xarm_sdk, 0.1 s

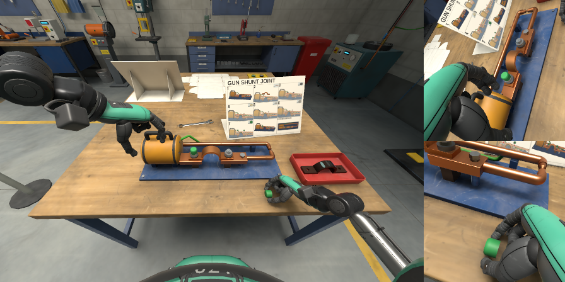R 342 -216 4, -2 50 -87, 100 1 -2, 18, tips 15 25 124, 15 70 125, 6 45 62, -10 43 56, -22 42 50. L 365 171 251, -1 0 -100, -72 70 0, 60, tips 15 -9 124, 24 -84 126, 6 -84 125, -10 -40 66, -21 -39 60. Base. Head 0 42. Camera 103 0 522, 71 0 -70, 0 -100 0
right.set_servo_cartesian([342.0, -215.6, 3.7, -179.0, -29.9, 90.3])
right.set_gripper_position(157)
right.move_thumb(15.0, 25.0, 124.2)
right.move_index(14.8, 70.4, 124.9)
right.move_middle(6.4, 45.0, 62.5)
right.move_ring(-10.0, 43.2, 55.8)
right.move_little(-21.9, 41.6, 50.4)
left.set_servo_cartesian([364.7, 171.2, 251.1, 179.8, -0.5, -134.2])
left.set_gripper_position(536)
left.move_thumb(14.6, -8.6, 124.2)
left.move_index(24.2, -84.3, 125.6)
left.move_middle(6.1, -84.0, 125.3)
left.move_ring(-10.2, -40.2, 66.3)
left.move_little(-21.4, -38.9, 59.6)
base.move(0.0, 0.0, 0.0)
head.move(0.1, 42.0)

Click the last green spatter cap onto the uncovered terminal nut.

right.set_servo_cartesian([342.7, -213.1, 4.4, -179.5, -8.4, 90.1])
right.set_gripper_position(208)
right.move_thumb(15.0, 20.2, 124.2)
right.move_index(14.8, 73.1, 124.9)
right.move_middle(6.3, 42.9, 70.4)
right.move_ring(-10.0, 41.5, 61.1)
right.move_little(-21.3, 39.9, 55.1)
left.set_servo_cartesian([364.9, 171.5, 250.9, 179.8, -0.5, -134.2])
left.move_thumb(14.7, -8.8, 124.2)
left.move_index(24.2, -84.4, 125.6)
left.move_middle(6.3, -83.9, 125.2)
left.move_ring(-10.3, -40.5, 66.0)
left.move_little(-21.4, -39.3, 59.2)
base.move(0.0, 0.1, 0.0)
